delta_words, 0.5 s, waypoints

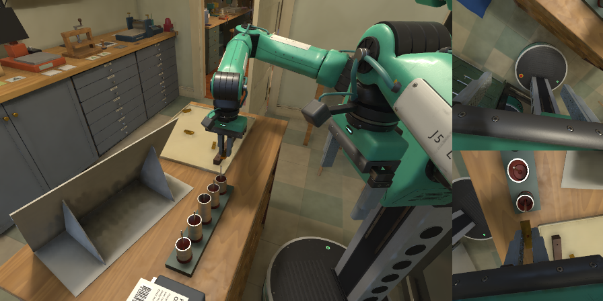R 12 453 598, 0 100 -1, -94 1 35, 13. L 203 284 294, 0 100 0, -7 0 100, 110. Base. Camera 614, 2 60 80, 100 -3 0

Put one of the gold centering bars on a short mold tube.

R left 10 down 8 near 24 tipaway 0 close 13 L right 0 B500500500
